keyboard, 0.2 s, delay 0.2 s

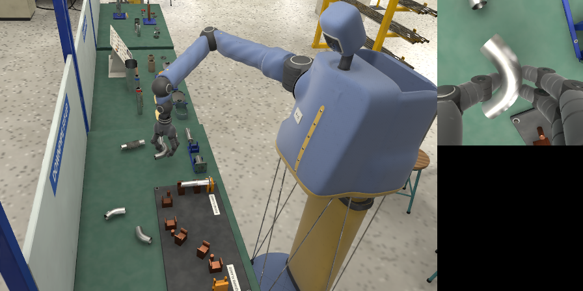R -185 1127 1409, -1 100 0, 96 1 -28, 23, tips 0 -23 176, 15 23 177, -15 23 177. Base. Camera 1240, 5 60 80, 100 -8 0

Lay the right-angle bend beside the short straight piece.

> d5 r5 s27 q23 x14
